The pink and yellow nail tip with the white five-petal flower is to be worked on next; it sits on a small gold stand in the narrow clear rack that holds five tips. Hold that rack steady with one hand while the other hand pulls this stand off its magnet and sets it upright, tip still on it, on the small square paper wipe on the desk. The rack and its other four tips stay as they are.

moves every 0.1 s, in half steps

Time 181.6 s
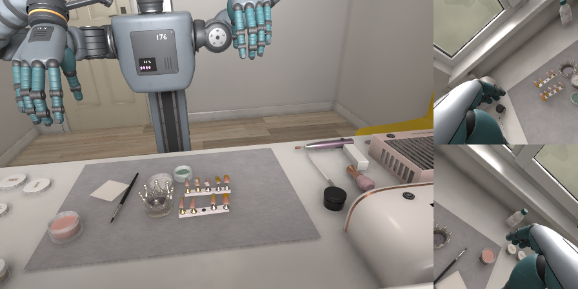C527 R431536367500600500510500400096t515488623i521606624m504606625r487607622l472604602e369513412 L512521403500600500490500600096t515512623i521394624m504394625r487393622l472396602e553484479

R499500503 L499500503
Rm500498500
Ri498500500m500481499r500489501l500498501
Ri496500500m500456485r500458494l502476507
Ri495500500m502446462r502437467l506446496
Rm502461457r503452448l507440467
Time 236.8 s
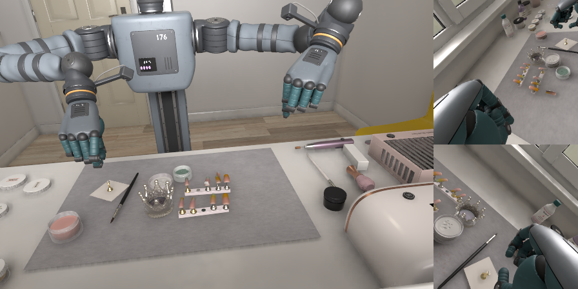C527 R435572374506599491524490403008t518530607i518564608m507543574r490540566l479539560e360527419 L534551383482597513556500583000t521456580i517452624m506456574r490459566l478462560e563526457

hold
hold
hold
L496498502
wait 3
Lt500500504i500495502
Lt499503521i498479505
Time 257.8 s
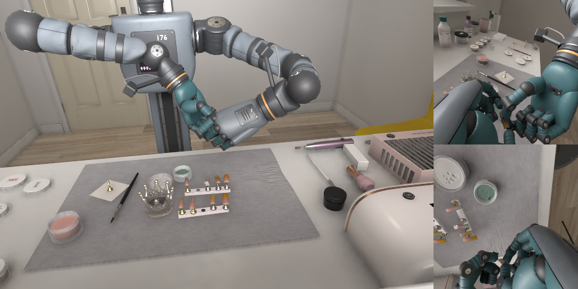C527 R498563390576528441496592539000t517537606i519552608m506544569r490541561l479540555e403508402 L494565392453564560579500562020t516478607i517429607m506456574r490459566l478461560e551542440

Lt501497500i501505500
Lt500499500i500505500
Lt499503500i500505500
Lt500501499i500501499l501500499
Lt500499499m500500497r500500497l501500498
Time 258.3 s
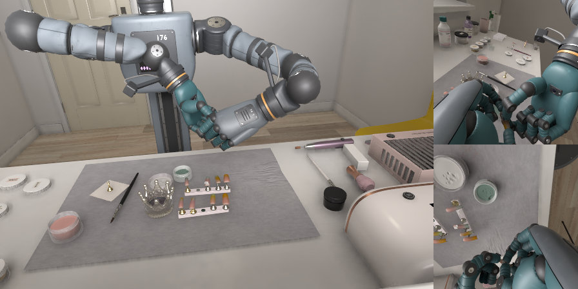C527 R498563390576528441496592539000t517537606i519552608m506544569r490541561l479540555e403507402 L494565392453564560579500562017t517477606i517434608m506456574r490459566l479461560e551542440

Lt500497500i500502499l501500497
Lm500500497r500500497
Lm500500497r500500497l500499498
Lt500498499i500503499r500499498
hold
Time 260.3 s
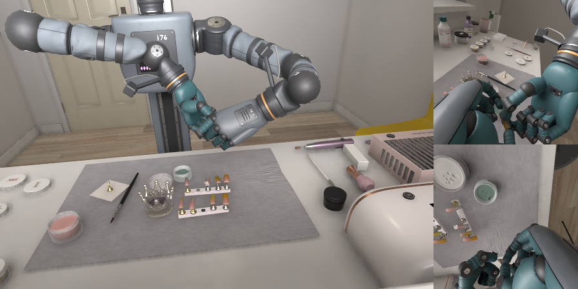C527 R498563390576528441496592539000t517538606i519552608m506544569r490541561l479540555e403508402 L494564392453564560579500562021t516478606i517428607m506456572r490459563l478460557e551542440

Ll500500502
Lr500501501
Lr500501501
Lr500501501l501501501
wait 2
L499498503500492500500t500495500i500505500
L499498503501484497500
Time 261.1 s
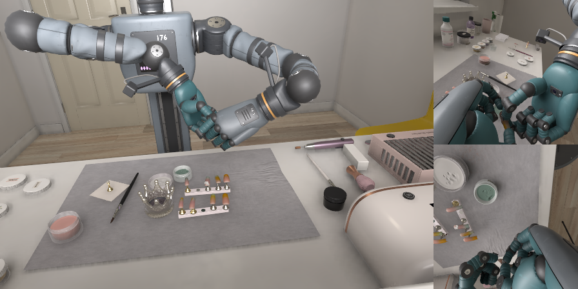C527 R498563390576528441496592539000t518538606i519552608m506544569r490541561l479540555e403508402 L494564392451564559576500565017t517476607i517431607m506456574r490460566l479461560e552542441

Li500505500
L499500503500496500500t500502500i501505500
Lt500501499i500501499m500500499l500500499
Li500500499m500500498r500499498l500500498
Lt500498499i500501499m500500497
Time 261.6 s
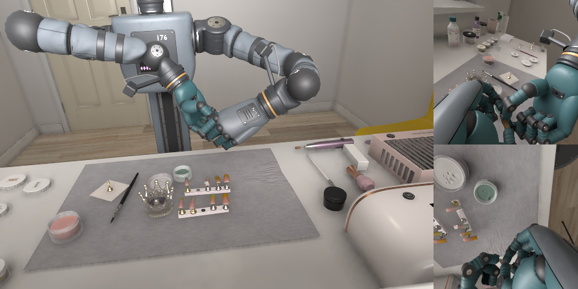C527 R498563390576528441496592539000t518538606i519552608m506544569r490541561l479540555e403508402 L494564392449564557574499567017t517476606i517433607m506456572r490460565l479461558e553542443

Lt500498500r500499498l500500498
hold
Lr500500499
hold
Lm500500499
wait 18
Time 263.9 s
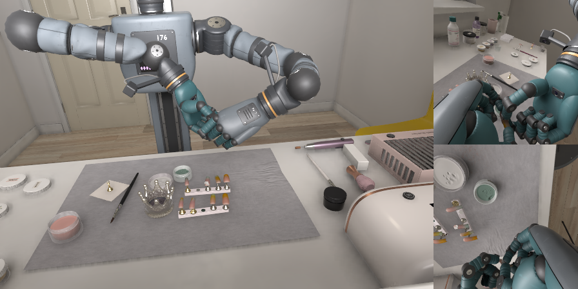C527 R498563390576528441496592539000t518538606i519552608m506544569r490541561l479540555e403508402 L494564392449564557574499567015t517475606i517433607m506456570r490459563l478461557e553542443

Rt500501499i500499499
Rt499500500i500499500
Rt500499500i500501500
Rt501498500i500502500
Rt501498500i500503500
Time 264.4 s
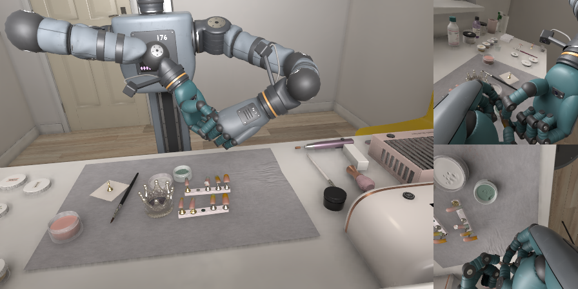C527 R498563390576528441496592539000t518536607i519554608m506544569r490541561l479540555e403507402 L494564392449564557574499567014t517475606i517434607m506456570r490459563l478461557e553542443

Rt500497500i499503500 Lt500499500i500502500
Rt500493500i499509500m500500502r500500502l500500501
Rt500495500m500499503l500499502 Lt500499500
Rt500499500m500499504l500499503 Lt500495500i500504501m500500504r500501503l500500503
Rr500500502
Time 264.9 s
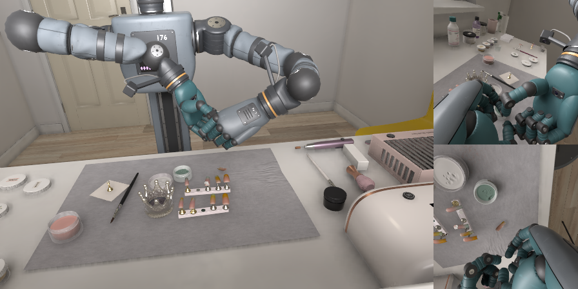C527 R498563390576528441496592539007t518531607i518563608m506543572r490541563l479539558e403508402 L494564392449564557574499567009t517471606i518437608m506457572r490460565l478461559e553542443

Rm500500502l500500502 Lt501496500i501505500
Rr499500502 Lt501497500i501505500
Li500505500
Rm500500501r500499501 Lt500497500i501505500
Lt500497500i501505500
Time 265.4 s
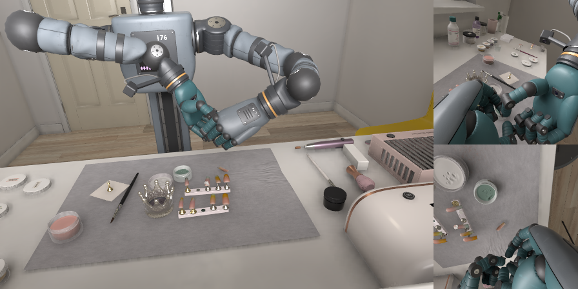C527 R498563390576528441496592539007t518531607i518563608m506543574r490541566l478539559e403508402 L494564392449564557574499567001t518466607i519445608m506457574r490460566l478461560e553542443

Lt500496500i501505500
Lt500496500
Rt499496500i499503499 Lt500502500i499492500
Rt499491500i499508499 Lt499509500i498485500
Lt499511501
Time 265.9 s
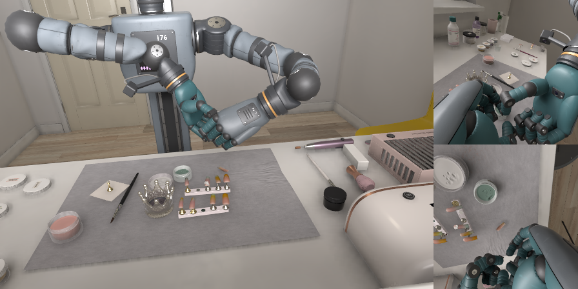C527 R498563390576528441496592539016t517525606i517569607m506543574r490540566l478539559e403508402 L494564392449564557574499567007t517469607i518437608m506457574r490460566l478461560e553542443

Li499493499
Lt500503499
Lt500501499
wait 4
R497498503
R494496507 L501498497
R489494511 L508498492
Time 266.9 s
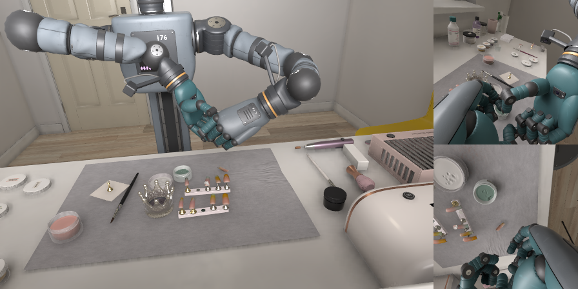C527 R498563391576528442496592539020t517523607i517571607m506543574r490540566l478539559e402507402 L495564392449564557574499567015t517474606i518433607m506457574r490460566l478461560e553542443

R481494517500502500500 L517496484
R480496519503506497500 L524492481497500497500
R486498513510516493500 L534486483492496491500
R494500507516526491500 L544482490487492484500
R497502503516528491500 L552478495482490479500
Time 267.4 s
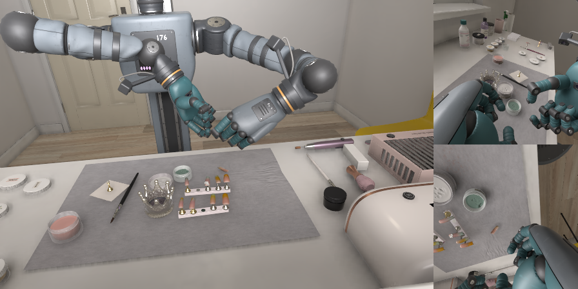C527 R494562393570529435505589545020t517522607i517571607m506543574r490540566l478539559e400508402 L503562387451570552572498570015t517474606i518433607m506457574r490460566l478461560e554539442

R499502503515528489500 L556476498479490476500
R497500503517528488500 L556474498478490475500
R496502502517528488500 L556474498479488476500
R496502502517528488500 L556474498479488476500
R496502502515528489500 L556476498479490476500
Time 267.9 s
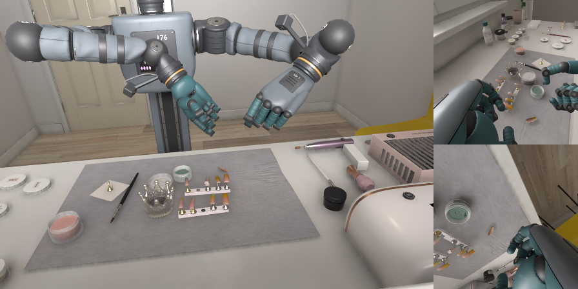C527 R493563393554534423527580554020t517522607i517571607m506543574r490540566l478539559e402513401 L520556385465588531563498577015t517474606i518433607m506457574r490460566l478461560e559532450

R496502502515528489500 L556476498479490476500
R496502502518528490500 L552476500479490476500
R498502501518528490500 L543480499483492481500
R498504501515528489500 L530486500490494487500
R496504500515530489500 L515494500494496492500
